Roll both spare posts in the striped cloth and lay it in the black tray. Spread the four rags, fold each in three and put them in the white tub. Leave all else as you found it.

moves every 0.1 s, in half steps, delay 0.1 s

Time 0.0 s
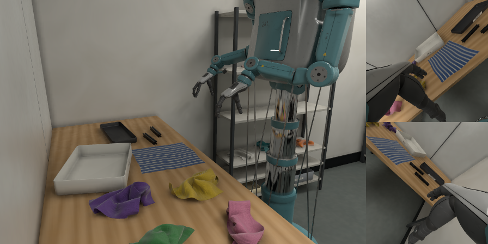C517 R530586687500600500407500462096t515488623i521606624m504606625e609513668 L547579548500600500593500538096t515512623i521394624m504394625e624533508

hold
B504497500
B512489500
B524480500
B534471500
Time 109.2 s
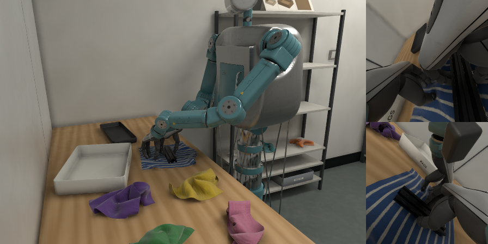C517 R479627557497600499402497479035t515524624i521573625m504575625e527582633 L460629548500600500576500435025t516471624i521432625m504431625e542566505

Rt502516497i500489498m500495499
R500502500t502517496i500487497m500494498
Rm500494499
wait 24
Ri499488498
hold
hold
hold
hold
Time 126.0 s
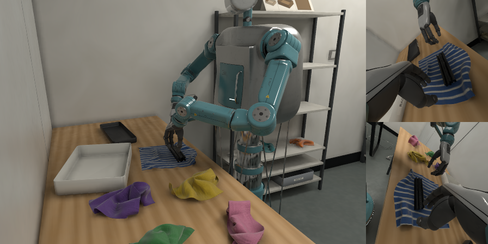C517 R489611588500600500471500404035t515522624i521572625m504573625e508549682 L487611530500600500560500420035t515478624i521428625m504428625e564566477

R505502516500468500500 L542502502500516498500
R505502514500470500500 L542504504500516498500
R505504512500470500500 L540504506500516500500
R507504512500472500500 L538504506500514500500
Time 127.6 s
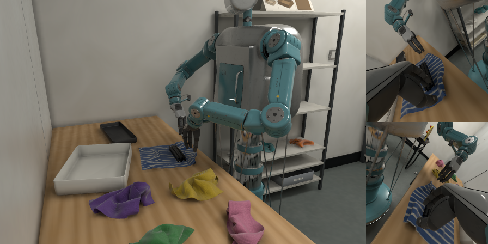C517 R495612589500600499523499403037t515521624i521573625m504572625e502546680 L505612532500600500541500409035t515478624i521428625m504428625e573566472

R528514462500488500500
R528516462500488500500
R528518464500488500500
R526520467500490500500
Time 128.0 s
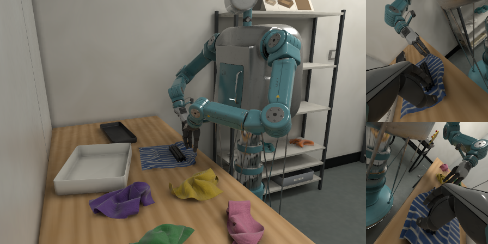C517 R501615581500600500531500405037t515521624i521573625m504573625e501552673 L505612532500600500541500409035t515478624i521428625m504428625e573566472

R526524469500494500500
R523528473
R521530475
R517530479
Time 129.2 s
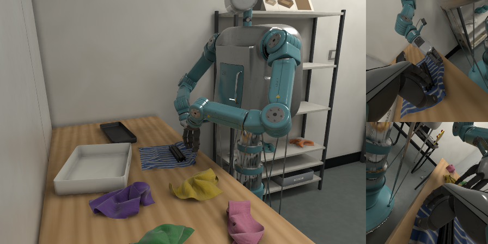C517 R508629572500600500535500406037t515521624i521573625m504573625e504563663 L505612532500600500541500409035t515478624i521428625m504428625e573566472

hold
Rt500502500i500499500m500498500
Rt500504500i500498500m500499500
Rt501509498i500495499m500497499
Rt501513498i500492499m500496499
Rt501512498i500492499m500496499
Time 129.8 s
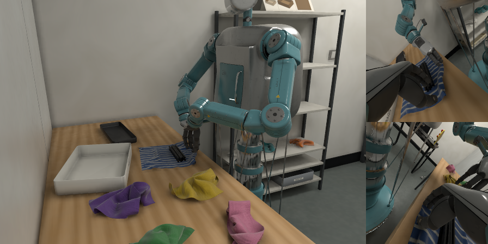C517 R508629572500600500535500406033t515523624i521571625m504572625e504563663 L505612532500600500541500409035t515478624i521428625m504428625e573566472

R500502502t501511498i500493499m500496500
Rt500508498i500494498m500495499
Rt500504499i500496499m500496500
Rm500497500
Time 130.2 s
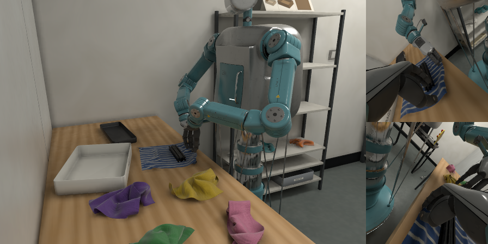C517 R508629572500600500535500406010t516538621i521561623m504566624e504563663 L505612532500600500541500409035t515478624i521428625m504428625e573566472

Rt500500501
Rt500502500i500498500m500498500
Rt500504500i500496500m500497500
Rt500506498i499495499m500496499
Rt501508498i499494499m500495499
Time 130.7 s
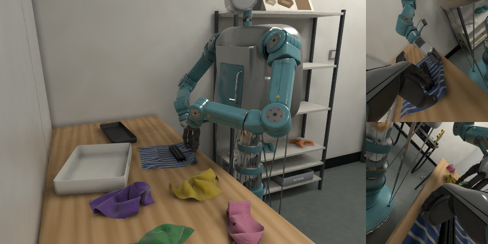C517 R508629572500600500535500406004t516541621i521557623m504562624e504563663 L505612532500600500541500409035t515478624i521428625m504428625e573566472

Rt501507497i500494498m500495499
Rt501507498
Rt501510496i500492497m500496499
Rt501511496i499491497
Rt501513495i499490497m500496499
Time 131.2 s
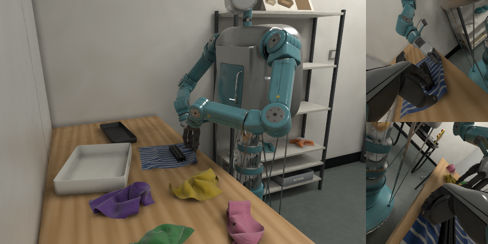C517 R508629572500600500535500406000t516543621i521556623m504556623e504563663 L505612532500600500541500409035t515478624i521428625m504428625e573566472

Rt501514494i499488496
Rt502515493i499487495m500496499
Rt502516493
Ri500487495m501496499
hold
Rt502517493i500486495
hold
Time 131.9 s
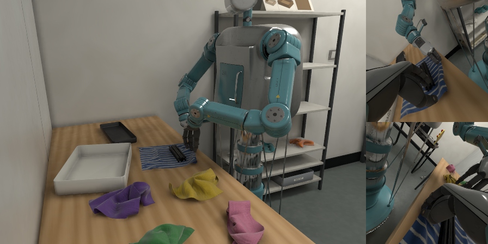C517 R508629572500600500535500406000t516543621i522556624m505553623e504563663 L505612532500600500541500409035t515478624i521428625m504428625e573566472

Ri498486494m500496498
Rt502518492i498485494
R500498500
R498490500
R496480498m500495498
R494476496t502519491
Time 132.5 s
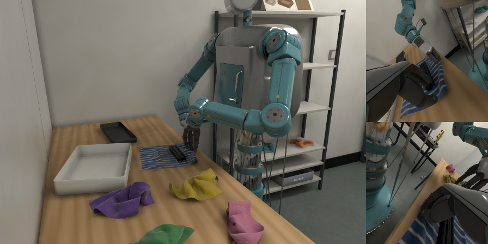C517 R508628572500600500535500406000t516543622i522555625m505553623e504563663 L505612532500600500541500409035t515478624i521428625m504428625e573566472

R490476495
R488476493500500498500
R485476491502500494500
R483478491503502490500
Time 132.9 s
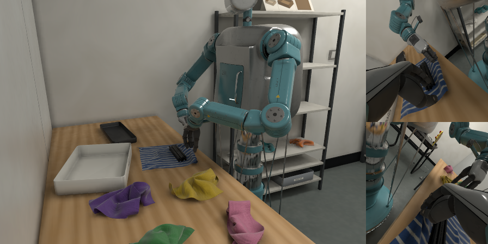C517 R506623571501600500535500406000t516543622i522555625m505553623e502561663 L505612532500600500541500409035t515478624i521428625m504428625e573566472

R479480489505502490500
R477482487505502488500
R477484487505502488500
R475486487505504490500
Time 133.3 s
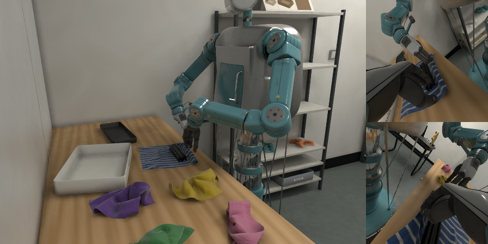C517 R502619569509599503533500406000t516543622i522555625m505552623e498560659 L505612532500600500541500409035t515478624i521428625m504428625e573566472

R477488487504504492500
R477490489504502492500
R483494491
R492498496502500498500
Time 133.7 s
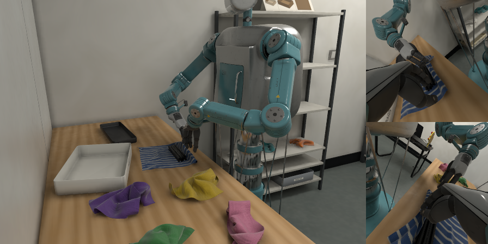C517 R498616567515599506532501405000t516543622i522555625m505552623e495560655 L505612532500600500541500409035t515478624i521428625m504428625e573566472

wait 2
R500500500
hold
R494500496502502496500
R488500493504502494500
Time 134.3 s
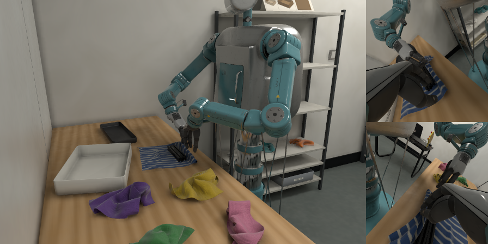C517 R497616566516598506532501405000t516543622i522555625m505552623e494560654 L505612532500600500541500409035t515478624i521428625m504428625e573566472

R482500491504504492500
R479500489505504490500
R477502489505506490500
R477502489505506490500
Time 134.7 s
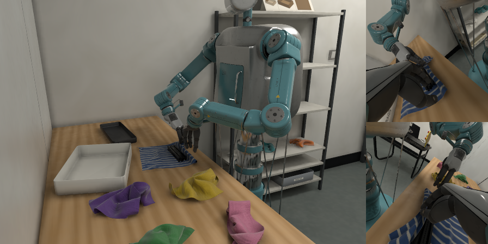C517 R494616565522597509529502404000t516543622i522555625m505552623e493560650 L505612532500600500541500409035t515478624i521428625m504428625e573566472

R475502489505506490500
R477504489507504488500
R477506489507504488500
R478506491507504488500
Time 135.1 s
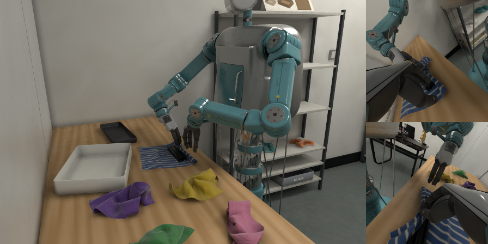C517 R489617562531594512526504403000t516543622i522555625m505552623e491560645 L505612532500600500541500409035t515478624i521428625m504428625e573566472

R480510491507502488500
R480514493505502488500
R482516493505502490500
R484518493505502490500
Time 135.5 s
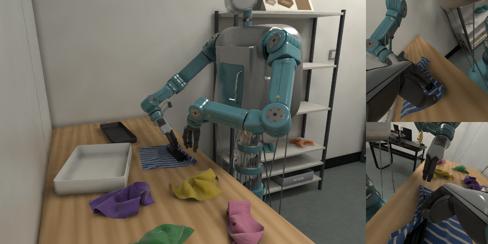C517 R485619561540590516525506403000t516543622i522555625m505552623e489560637 L505612532500600500541500409035t515478624i521428625m504428625e573566472

R486516493506502492500
R490514495504502494500
R494508498
hold
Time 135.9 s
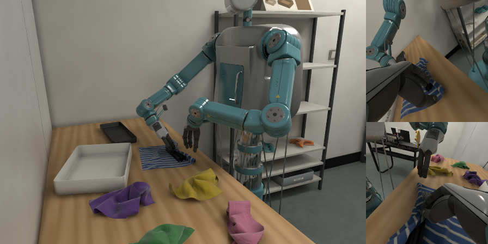C517 R483622560546587518524508403000t516543622i522555625m505552623e489560631 L505612532500600500541500409035t515478624i521428625m504428625e573566472

R500500498500500500500
hold
R500500500
hold
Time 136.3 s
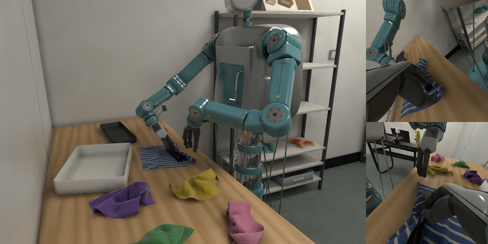C517 R482622559546587519524508403000t516543622i522555625m505552623e489560630 L505612532500600500541500409035t515478624i521428625m504428625e573566472

R502496502500500502500 L498500498
R510490503496500506500 L496498494500498500500
R516484507495498510500 L493498490500496500500
R521480511493498512500e500494546 L493498488500496500500
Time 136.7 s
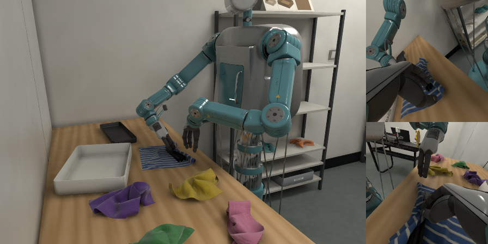C517 R483621560544588518524508403000t516543622i522555625m505552623e489560632 L505612532500600500541500409035t515478624i521428625m504428625e573566472

R523480511493498514500 L493498488500496500500
R527484511493498516500 L491496486500494500500
R529488513491496517500 L491496486500494500500
R531492512491496517500 L491496484500494500500
